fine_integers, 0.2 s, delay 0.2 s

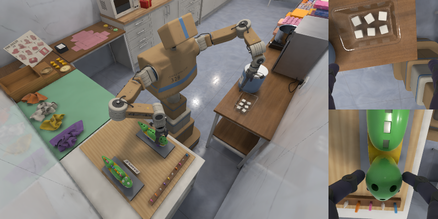R 291 -377 946, 2 0 -100, -16 99 0, 53, tips 0 -35 146, 0 35 146. L 430 358 1042, 0 0 -100, 0 -100 0, 126, tips 0 75 146, 0 -74 147. Base. Camera 713 -653 1915, -49 37 -79, 67 74 -7
29102,-37669,94630,-2500,31156,-33,5344,0,-3491,14566,0,3513,14639,43047,35821,104211,31409,-1,-28,12610,0,7456,14601,0,-7407,14654,0,0,0

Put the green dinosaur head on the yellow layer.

29171,-37658,95018,-2501,31143,-30,5530,0,-3328,14565,0,3249,14639,43053,35817,104205,31415,-5,-12,12610,0,7458,14600,0,-7410,14652,0,0,1
